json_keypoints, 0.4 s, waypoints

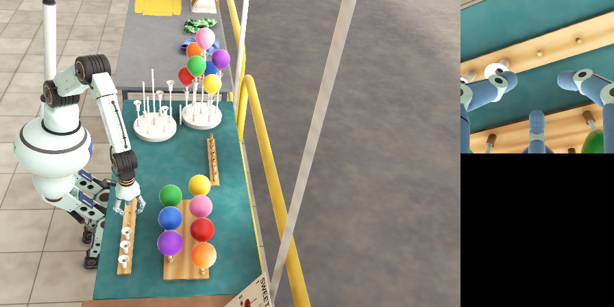R 185 -496 119, 0 1 -100, 85 52 1, 48, tips 0 -32 147, 28 16 146, -28 16 147. Base. Camera 143 -1703 1435, 26 72 -65, 96 -27 8
{"arm": {"points": [184.7, -497.5, 238.7, 155.9, -514.1, 118.5, 213.7, -478.8, 118.9], "thumb": [0.0, -31.6, 147.1], "index": [27.7, 15.7, 146.4], "middle": [-28.1, 15.7, 146.6]}, "base": [0.0, 0.0, 0.000]}

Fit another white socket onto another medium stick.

{"arm": {"points": [161.7, -548.7, 216.2, 133.5, -566.7, 96.2, 190.7, -531.0, 96.3], "index": [27.4, 15.9, 147.2], "middle": [-28.2, 15.7, 146.5]}}
